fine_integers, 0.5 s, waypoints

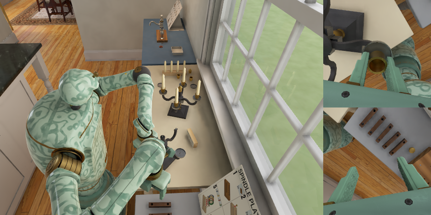R 414 -342 338, 0 0 -100, 83 -56 0, 69. L 390 -72 176, 2 2 -100, -77 -64 -3, 29. Base. Camera 426 -672 1023, 4 74 -68, 100 -5 0
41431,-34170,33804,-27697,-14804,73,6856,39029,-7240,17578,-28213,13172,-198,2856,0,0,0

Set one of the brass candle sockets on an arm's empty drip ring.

41458,-34166,33768,-27696,-14805,77,6856,39032,-7281,17481,-27896,13767,-205,4356,-9,-43,0
